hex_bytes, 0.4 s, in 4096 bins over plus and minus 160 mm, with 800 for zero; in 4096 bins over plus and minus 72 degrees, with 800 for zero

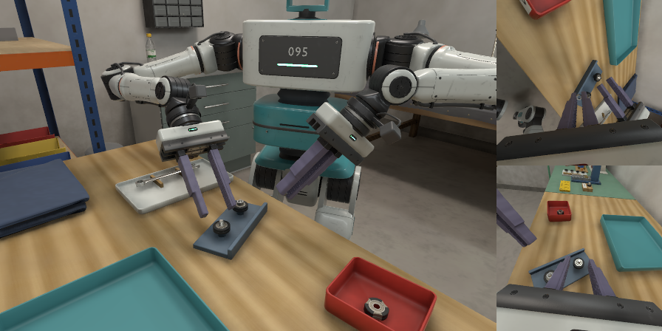R -58 312 505, 37 67 -64, -87 0 -50, 45. L 75 296 539, -65 76 -4, -70 -62 -36, 12. Base. Camera 1175, 0 42 91, 100 0 0

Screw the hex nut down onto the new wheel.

62382753D8518037B7A6F84EB0AA33A648CC7FEEDB800800800
